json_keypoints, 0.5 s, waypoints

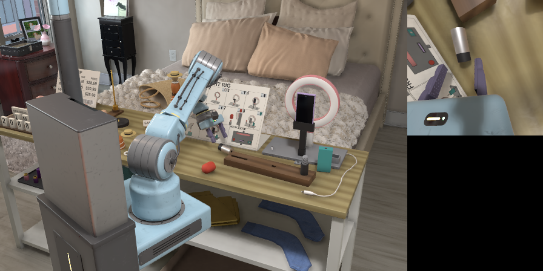R 555 255 55, 0 -56 -83, -100 1 0, 55. Base. Camera -589 -909 827, 62 66 -42, 72 -69 -2
{"arm": {"points": [554.8, 321.9, 154.7, 592.3, 254.7, 55.2, 516.9, 255.3, 54.9]}, "base": [0.0, 0.0, 0.000]}

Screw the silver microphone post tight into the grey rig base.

{"arm": {"points": [565.7, 295.9, 117.7, 593.9, 228.4, 18.3, 536.1, 229.5, 18.0]}}
